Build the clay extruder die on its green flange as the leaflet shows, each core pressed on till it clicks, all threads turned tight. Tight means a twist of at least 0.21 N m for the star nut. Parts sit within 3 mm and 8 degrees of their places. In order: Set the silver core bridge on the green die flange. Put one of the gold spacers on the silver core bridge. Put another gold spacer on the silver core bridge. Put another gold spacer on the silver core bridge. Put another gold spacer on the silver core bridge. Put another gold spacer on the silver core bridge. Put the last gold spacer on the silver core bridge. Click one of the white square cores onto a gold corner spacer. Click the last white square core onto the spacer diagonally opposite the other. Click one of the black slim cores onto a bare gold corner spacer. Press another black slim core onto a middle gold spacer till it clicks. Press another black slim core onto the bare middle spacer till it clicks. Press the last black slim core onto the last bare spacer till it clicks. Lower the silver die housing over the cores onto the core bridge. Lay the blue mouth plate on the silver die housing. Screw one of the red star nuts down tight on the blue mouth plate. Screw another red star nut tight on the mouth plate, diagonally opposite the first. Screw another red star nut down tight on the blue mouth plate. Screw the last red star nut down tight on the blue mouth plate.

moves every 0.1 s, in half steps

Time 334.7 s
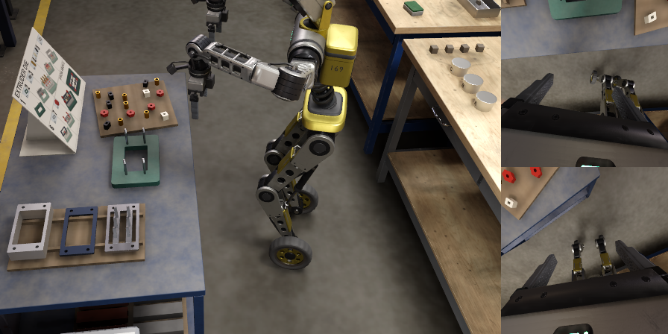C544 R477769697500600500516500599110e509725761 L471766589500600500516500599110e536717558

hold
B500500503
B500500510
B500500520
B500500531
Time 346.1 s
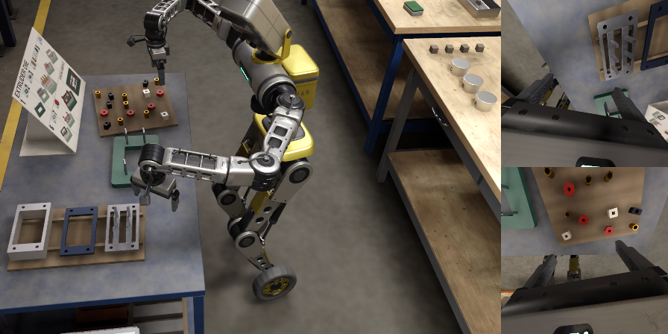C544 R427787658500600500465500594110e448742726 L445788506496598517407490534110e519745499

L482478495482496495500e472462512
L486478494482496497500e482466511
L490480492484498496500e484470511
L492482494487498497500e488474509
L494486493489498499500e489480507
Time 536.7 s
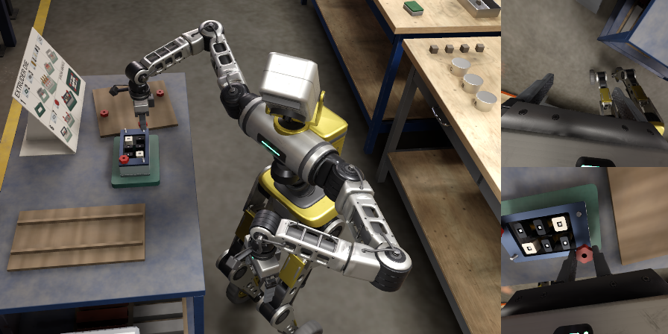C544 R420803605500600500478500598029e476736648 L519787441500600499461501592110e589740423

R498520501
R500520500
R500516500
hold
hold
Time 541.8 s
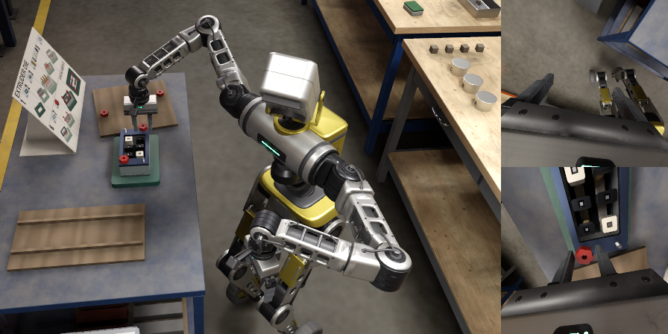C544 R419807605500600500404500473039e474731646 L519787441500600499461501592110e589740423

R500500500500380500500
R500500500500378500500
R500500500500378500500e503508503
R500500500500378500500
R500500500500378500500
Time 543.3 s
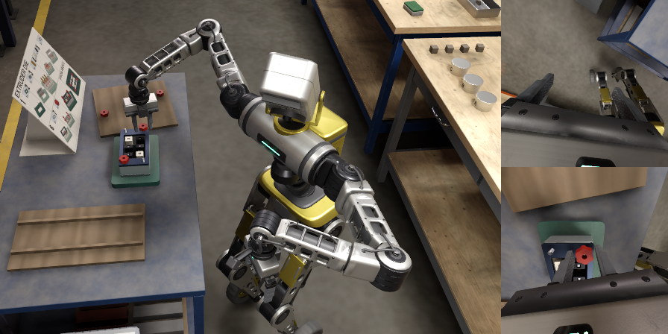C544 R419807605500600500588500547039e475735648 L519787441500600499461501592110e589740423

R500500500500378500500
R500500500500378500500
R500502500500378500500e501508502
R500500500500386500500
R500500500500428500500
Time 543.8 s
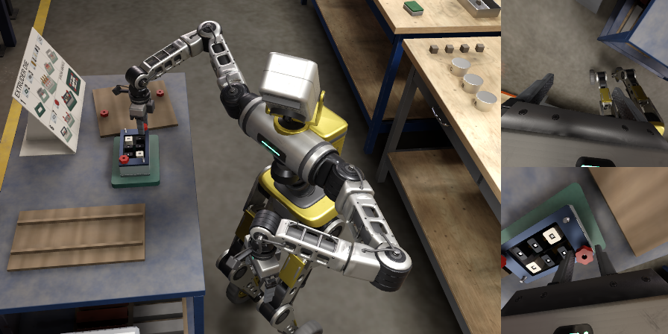C544 R419807605500600500510500600039e475737648 L519787441500600499461501592110e589740423

R500500500500474500500
hold
hold
R500500500500506500461
R500500500500514500500
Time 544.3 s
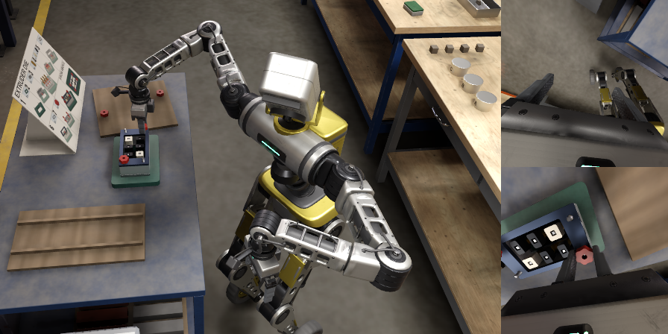C544 R419807605500600500501500600029e475737648 L519787441500600499461501592110e589740423

R500500500500536500500
R500500500500562500500
R500500500500590500500
R500500500500610500500e500500500
R500500500500620500500
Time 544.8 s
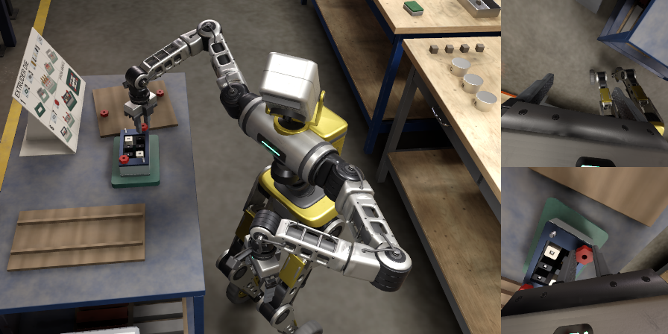C544 R419807605500600500568500573029e475736648 L519787441500600499461501592110e589740423

R500500500500622500500
R500500500500622500500e499494498
R500500500500622500500
R500500500500622500500e500500500
R500500500500622500500
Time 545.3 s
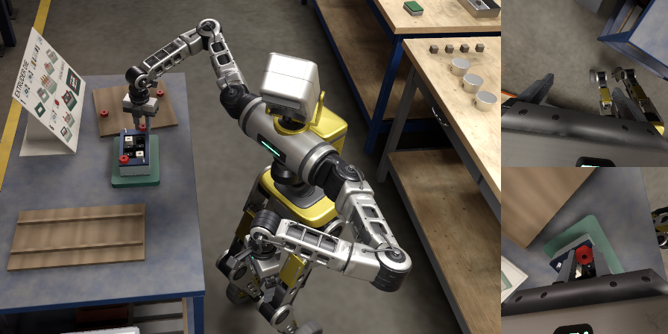C544 R419807605500600500596500471029e475735647 L519787441500600499461501592110e589740423

R500500500500622500500
R500500500500622500500
R500498500500622500500e500498500
R500498500500622500500
R500498500500620500500
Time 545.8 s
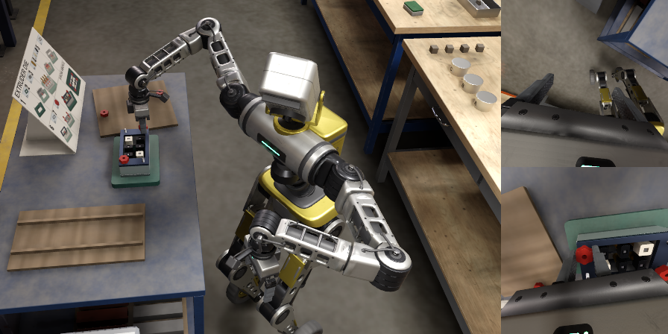C544 R419807605500600500515500401029e475733647 L519787441500600499461501592110e589740423

R500498500500620500500e502494499
R500498500500622500500
R500498500500622500500
R500498500500622500500e500496500
R500498500500622500500
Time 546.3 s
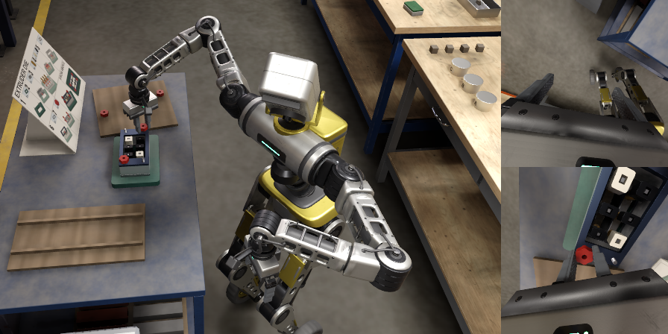C544 R419807605500600500425500434029e475732647 L519787441500600499461501592110e589740423

R500498500500622500500
R500498500500622500500
R500498500500622500500e499496498
R500498500500614500500
R500498500500572500500
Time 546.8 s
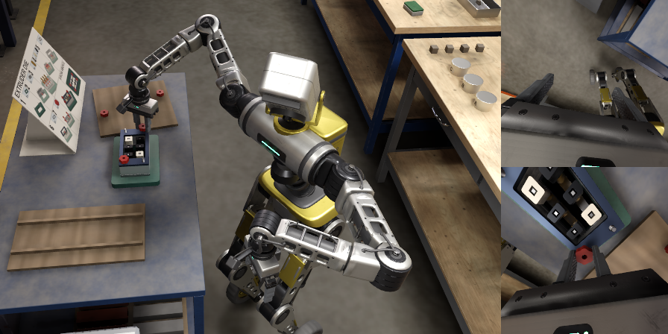C544 R419807605500600500410500543029e474730646 L519787441500600499461501592110e589740423

R500498500500528500500
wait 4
R500496500
hold
hold
R500496500500494500510
R500496500500484500500
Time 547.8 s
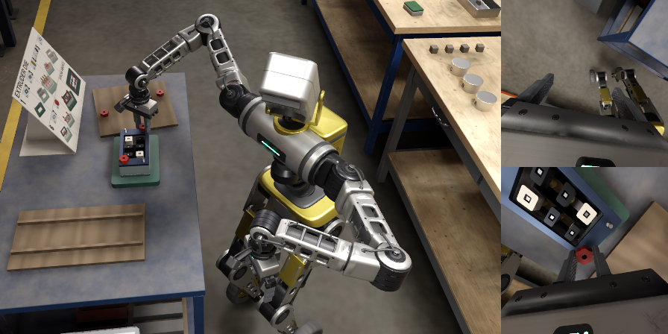C544 R419807605500600500412500547039e474729646 L519787441500600499461501592110e589740423

R502498499500460500500
R500500500500436500500
R500500500500408500500e501512504
R500500500500388500500
R502502499500380500500
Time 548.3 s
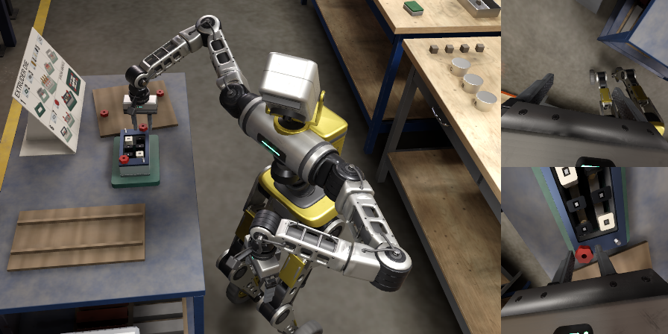C544 R419807605500600500402500482039e475731646 L519787441500600499461501592110e589740423

R502502499502378499500
R500500500500378500500e501510502
R500500500500378500500
R500500500500378500500
R500498500500378500500e501508502
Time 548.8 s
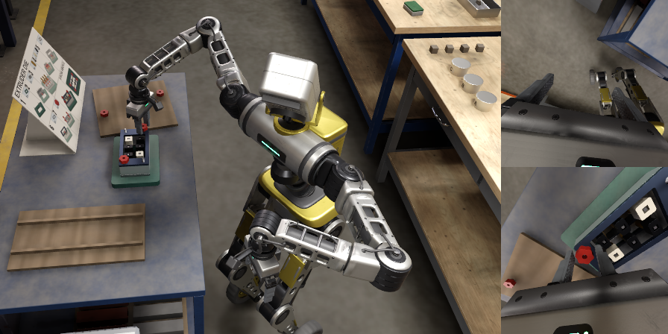C544 R419807605500600500474500403039e475732647 L519787441500600499461501592110e589740423

R500500500500378500500
R500500500500378500500
R500500500500378500500
R500500500500378500500e501512504
R500500500500378500500
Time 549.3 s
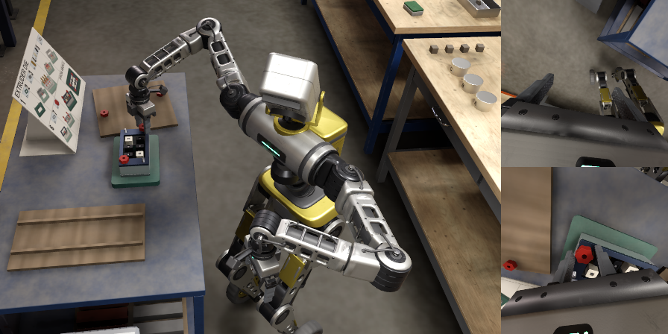C544 R419807605500600500568500426039e475734647 L519787441500600499461501592110e589740423

R500500500500378500500
R500500500500378500500
R500500500500378500500e500504500
R500500500500378500500
R500500500499378498500e501512504
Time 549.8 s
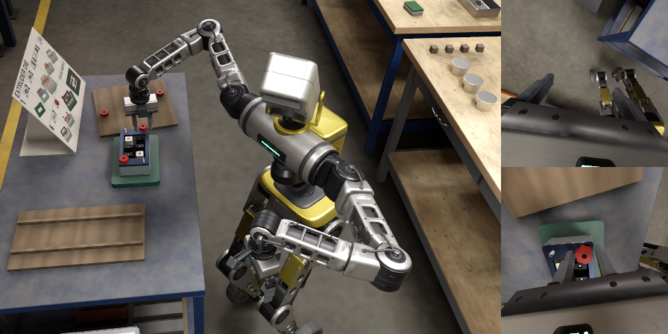C544 R419807605500600500592500540039e475735648 L519787441500600499461501592110e589740423

R500500500500378500500
R500500500500378500500
R500500500500378500500
R500500500500386500500
R500500500500428500500
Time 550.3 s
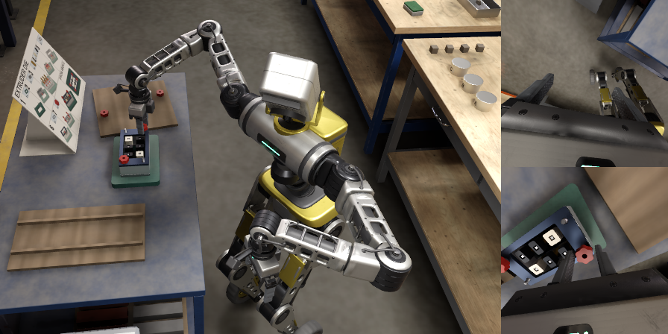C544 R419807605500600500506500600039e475736648 L519787441500600499461501592110e589740423

hold
R500500500500496500500
Re501510502
hold
hold
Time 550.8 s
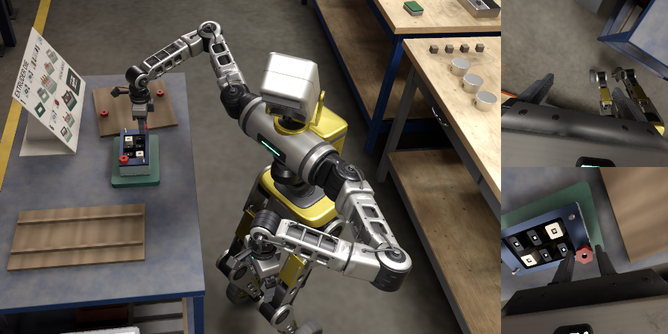C544 R419807605500600500494500600039e475737648 L519787441500600499461501592110e589740423

R500500500500506500461
R500500500500516500500
R500500500500540500500
R500500500500566500500
R500500500500592500500
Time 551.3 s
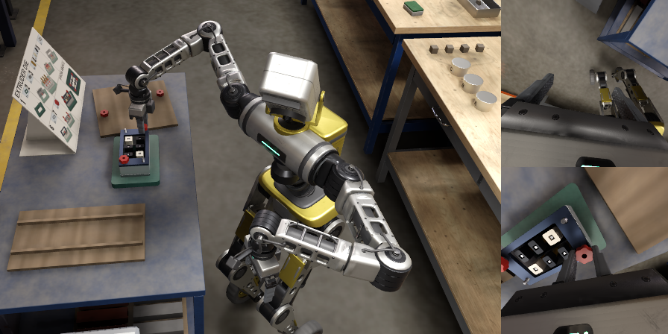C544 R419807605500600500522500597029e475736648 L519787441500600499461501592110e589740423

R500500500500610500500
R500500500500620500500e500500500
R500500500500622500500
R500500500500622500500
R500500500500622500500
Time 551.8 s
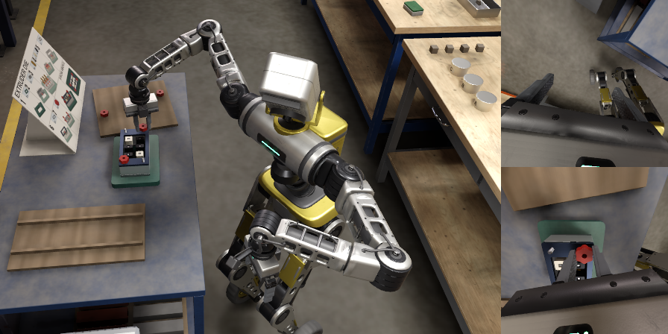C544 R419807605500600500596500527029e475735648 L519787441500600499461501592110e589740423

R501500502500622500500e499496498
R501498502500622500500
R501498502500624500500
R501498502500624500500e500498500
R501498502500622500500
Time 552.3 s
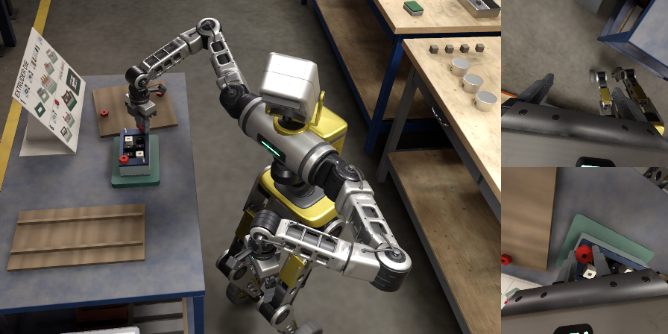C544 R419807605500600500566500425029e475734647 L519787441500600499461501592110e589740423

R502498501500622500500
R502498499500622500500
R502498499500622500500e502500501
R502498499500622500500
R502498499500622500500
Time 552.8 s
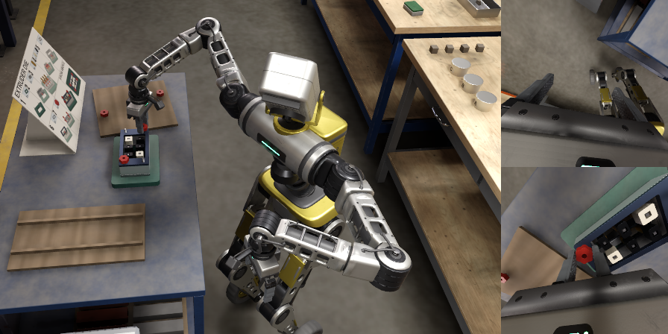C544 R419807605500600500461500408029e475733647 L519787441500600499461501592110e589740423

R502498499500622500500
R502498499500622500500
R502498499500622500500e502496499
R502498499500622500500
R501498498500622500500
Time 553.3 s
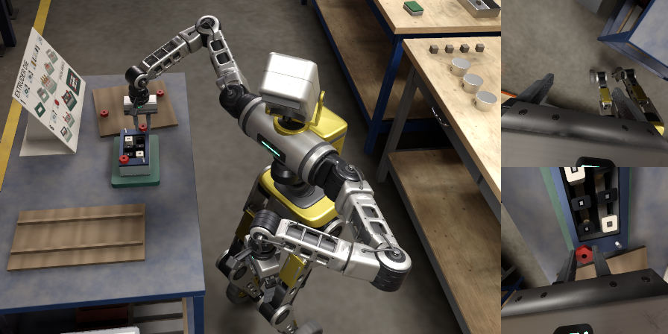C544 R419807605500600500400500495029e475731646 L519787441500600499461501592110e589740423

R499498498500614500500e500496500
R499498498500572500500
R499498498500528500500
hold
hold
